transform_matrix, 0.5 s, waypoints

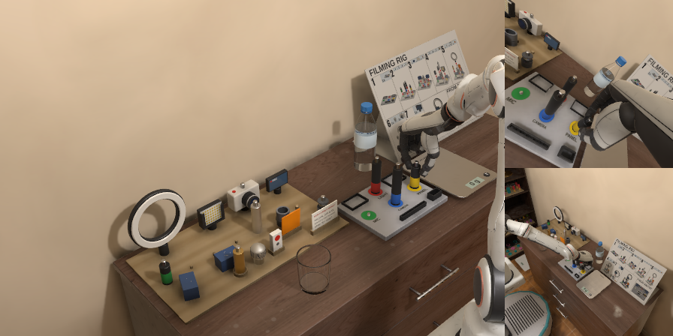R 555 -357 887, -1 0 -100, 100 1 -1, 12, tips 22 43 176, 22 91 178, 10 63 98, -14 59 88, -31 57 79. Base. Camera -320 829 1862, 67 -49 -55, -62 -78 -7
matrix: -0.006 1.000 -0.007 0.555 1.000 0.006 -0.002 -0.357 -0.002 -0.007 -1.000 0.887; gripper: 0.012; thumb: 0.022 0.043 0.176; index: 0.022 0.091 0.178; middle: 0.010 0.063 0.098; ring: -0.014 0.059 0.088; little: -0.031 0.057 0.079
base: 0.000 0.000 0.000

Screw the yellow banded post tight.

matrix: -0.005 1.000 -0.002 0.555 1.000 0.005 0.002 -0.357 0.002 -0.002 -1.000 0.888; gripper: 0.000; thumb: 0.006 0.054 0.176; index: 0.038 0.080 0.177; little: -0.030 0.058 0.079
